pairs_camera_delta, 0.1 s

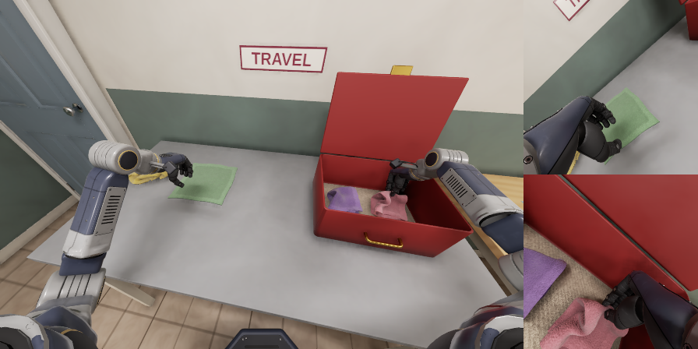R 519 67 707, -2 82 57, 17 -55 81, 1, tips 9 35 125, 21 49 125, 2 53 127, -13 47 121, -28 49 109. L -267 16 606, 3 65 76, -26 74 -62, 30, tips 15 -25 124, 21 -69 126, 4 -69 125, -12 -70 122, -27 -72 109. Base. Head 0 42. Camera 1400, 0 -74 -67

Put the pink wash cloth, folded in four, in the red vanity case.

R: position x=+1 y=+3 z=+15 rotation rx=+1.4 ry=+0.5 rz=+0.2 grip=-1 thumb thumb_x=+10 thumb_y=+33 thumb_z=-14 index index_x=-3 index_y=-18 index_z=-9 middle middle_x=+3 middle_y=-12 middle_z=-6 ring ring_x=+0 ring_y=+0 ring_z=+0 little little_x=+0 little_y=+0 little_z=+0 | L: position x=+0 y=+0 z=+0 grip=-1 thumb thumb_x=+0 thumb_y=+0 thumb_z=+0 index index_x=+0 index_y=+0 index_z=+0 middle middle_x=+0 middle_y=+0 middle_z=+0 ring ring_x=+0 ring_y=+0 ring_z=+0 little little_x=+0 little_y=+0 little_z=+0 | base forward=+0 left=+0 turn_left=+0.0
